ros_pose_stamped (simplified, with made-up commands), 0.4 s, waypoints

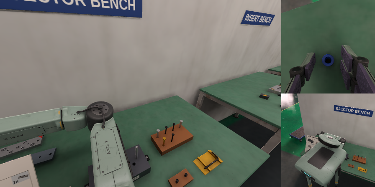R 547 513 52, 10 49 -86, 98 -20 0, 42. Base. Camera 243 -25 495, 84 -24 -49, -27 -96 0
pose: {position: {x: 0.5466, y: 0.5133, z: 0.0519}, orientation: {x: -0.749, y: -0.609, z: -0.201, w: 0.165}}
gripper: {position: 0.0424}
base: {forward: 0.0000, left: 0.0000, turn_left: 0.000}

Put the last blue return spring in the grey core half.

pose: {position: {x: 0.5471, y: 0.5142, z: 0.0319}, orientation: {x: -0.749, y: -0.609, z: -0.201, w: 0.165}}
gripper: {position: 0.0153}
base: {forward: -0.0002, left: 0.0000, turn_left: 0.000}
